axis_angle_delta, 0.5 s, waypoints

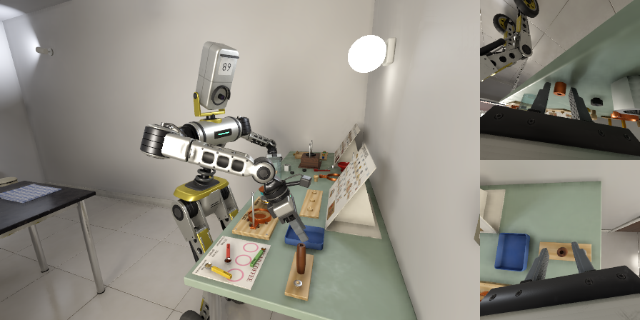R 589 -237 946, 43 26 -86, 50 -86 0, 45. L 70 563 818, 47 -47 -74, 70 71 0, 37. Base. Camera 819 -798 1314, -59 76 -26, 80 60 -5

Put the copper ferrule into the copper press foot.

right position: 0.0 0.0 0.1
left rotation: 0.77 0.62 -0.15 0.2; gripper: 0.0
base: 0.0 0.0 0.0
